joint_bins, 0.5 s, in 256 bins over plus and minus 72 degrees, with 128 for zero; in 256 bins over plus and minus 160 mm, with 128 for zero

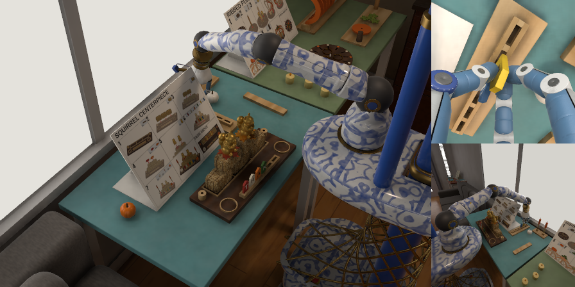R joints -17 70 -39 59 48 58 68, 702 9 83, 13 5 -99, -2 -100 -6, 3, tips 0 -14 146, 6 4 145, -5 4 146. Torso joints 564. Base. Camera -210 1245 1320, 40 -60 -70, -83 -55 -1

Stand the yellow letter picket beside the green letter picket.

129 126 128 128 127 129 127 0 128 128 128 128 128 128 128 128 128 128 128 128 128
